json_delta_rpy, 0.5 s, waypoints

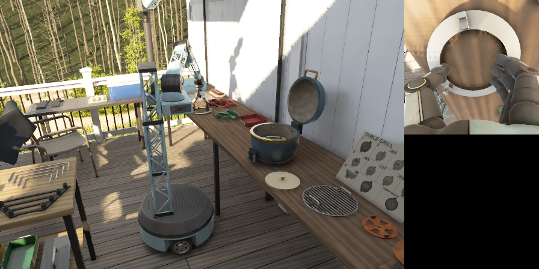R 379 706 36, 1 -1 -100, 99 -14 1, 97, tips 0 -61 176, 30 59 178, 0 59 178, -30 59 178. Base. Camera -114 -1984 894, 17 91 -38, 98 -20 -5

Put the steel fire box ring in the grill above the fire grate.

{"arm": {"position": {"x": -0.5, "y": 0.2, "z": -14.0}, "rotation": {"roll": 0.2, "pitch": -0.1, "yaw": 0.0}, "grip": 0.78, "thumb": {"thumb_x": 0.0, "thumb_y": -11.2, "thumb_z": 0.0}, "index": {"index_x": 0.0, "index_y": 11.3, "index_z": 0.0}, "middle": {"middle_x": 0.0, "middle_y": 12.4, "middle_z": -0.1}, "ring": {"ring_x": 0.0, "ring_y": 10.5, "ring_z": 0.1}}, "base": {"forward": 0.2, "left": 0.0, "turn_left": 0.0}}
